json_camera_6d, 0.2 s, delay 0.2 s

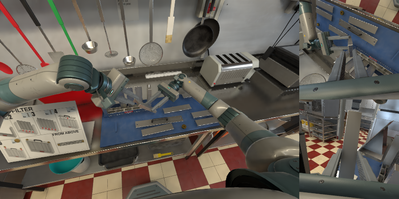R 3 40 659, -74 61 -28, -65 -57 49, 41. L -70 1 518, 43 25 87, -62 78 8, 20. Base. Head -12 49. Camera 709, 0 -66 -75
{"right": {"position": [0.003, 0.040, 0.659], "rotation": [-0.137, -0.551, -0.823, -0.655, -0.573, 0.493], "gripper": 0.041}, "left": {"position": [-0.070, 0.001, 0.518], "rotation": [0.658, 0.568, -0.494, -0.617, 0.783, 0.079], "gripper": 0.020}, "base": [0.000, 0.000, 0.000], "head": [-0.202, 0.851]}

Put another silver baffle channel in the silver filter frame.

{"right": {"position": [0.003, 0.039, 0.659], "rotation": [-0.136, -0.552, -0.823, -0.655, -0.573, 0.493], "gripper": 0.031}, "left": {"position": [-0.055, 0.011, 0.551], "rotation": [0.658, 0.574, -0.488, -0.618, 0.781, 0.087], "gripper": 0.020}, "base": [0.000, 0.000, 0.000], "head": [-0.199, 0.851]}
